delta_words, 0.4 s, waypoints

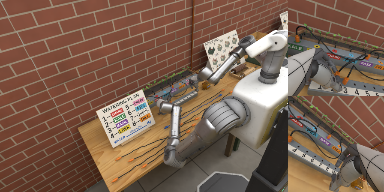R 295 878 1192, 7 100 5, -44 -1 90, 11, tips 16 31 122, 18 71 124, 7 47 79, -11 43 71. L 73 931 1121, 50 65 58, 78 -4 -63, 2, tips 18 -38 122, 19 -63 124, 7 -49 67, -11 -47 59. Base. Camera 1003, -7 60 80, 99 12 0

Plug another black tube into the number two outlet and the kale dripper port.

R open 1t500500500i501499500m500500500r500500499 L left 2 down 4 away 2 cw 1 close 2t502489495i502509496m500501500r500500500 B500500500
